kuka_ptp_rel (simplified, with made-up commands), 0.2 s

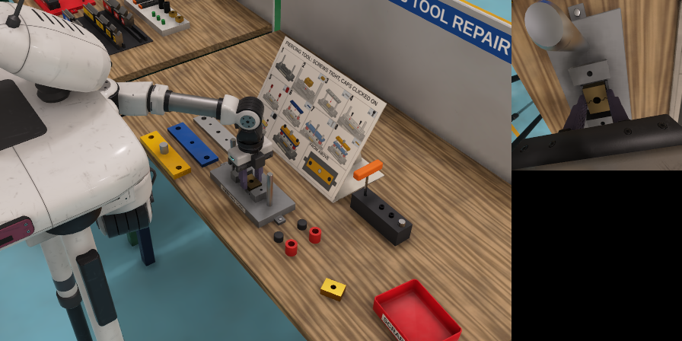R joints -78 94 94 120 89 84 48, 641 129 46, 0 0 -100, 100 0 0, 36. Torso joints 660. Base. Camera -26 -871 1140, 42 62 -66, 82 -57 -1

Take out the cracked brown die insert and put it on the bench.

PTP_REL {A1 -0.15, A2 0.85, A3 -1.38, A4 0.10, A5 -1.39, A6 0.75, A7 0.06}
GRIP(0.0)
